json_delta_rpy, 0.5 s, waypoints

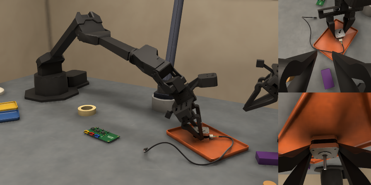R 182 180 21, -17 52 -84, -95 -32 0, 41. L 234 304 136, 7 -59 -80, -100 -4 -6, 28. Camera 942 388 382, -84 -44 -31, -46 89 0

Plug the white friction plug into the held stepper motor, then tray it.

{"right": {"position": {"x": -0.9, "y": 0.3, "z": 13.1}, "rotation": {"roll": 0.8, "pitch": 0.1, "yaw": 0.0}, "grip": 1.00}, "left": {"position": {"x": 0.2, "y": -0.2, "z": 0.1}}}
